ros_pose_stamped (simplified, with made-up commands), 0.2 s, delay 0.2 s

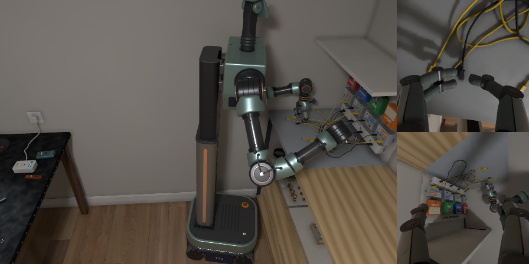R 476 -177 286, 30 76 -58, -93 36 0, 126, tips 0 -75 146, 12 74 147, -12 74 147. L 422 294 33, 7 3 -100, 34 -94 0, 18, tips 0 18 130, 12 -17 130, -12 -17 131. Base. Camera 27 -1312 1096, -12 79 -60, 99 14 0
right_pose: {position: {x: 0.4763, y: -0.1772, z: 0.2857}, orientation: {x: -0.502, y: 0.732, z: 0.260, w: 0.380}}
right_gripper: {position: 0.1261}
right_thumb: {thumb_x: 0.0000, thumb_y: -0.0749, thumb_z: 0.1456}
right_index: {index_x: 0.0115, index_y: 0.0737, index_z: 0.1467}
right_middle: {middle_x: -0.0115, middle_y: 0.0737, middle_z: 0.1467}
left_pose: {position: {x: 0.4221, y: 0.2943, z: 0.0329}, orientation: {x: -0.984, y: -0.175, z: -0.039, w: 0.008}}
left_gripper: {position: 0.0184}
left_thumb: {thumb_x: 0.0000, thumb_y: 0.0182, thumb_z: 0.1295}
left_index: {index_x: 0.0115, index_y: -0.0170, index_z: 0.1302}
left_middle: {middle_x: -0.0115, middle_y: -0.0174, middle_z: 0.1305}
base: {forward: 0.0000, left: 0.0000, turn_left: 0.000}

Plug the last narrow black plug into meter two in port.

right_pose: {position: {x: 0.4763, y: -0.1774, z: 0.2856}, orientation: {x: -0.502, y: 0.732, z: 0.260, w: 0.380}}
right_index: {index_x: 0.0115, index_y: 0.0736, index_z: 0.1468}
right_middle: {middle_x: -0.0115, middle_y: 0.0736, middle_z: 0.1468}
left_pose: {position: {x: 0.4223, y: 0.2949, z: 0.0312}, orientation: {x: -0.984, y: -0.175, z: -0.040, w: 0.008}}
left_thumb: {thumb_x: 0.0000, thumb_y: 0.0189, thumb_z: 0.1294}
left_middle: {middle_x: -0.0115, middle_y: -0.0171, middle_z: 0.1304}
base: {forward: 0.0000, left: -0.0001, turn_left: 0.000}
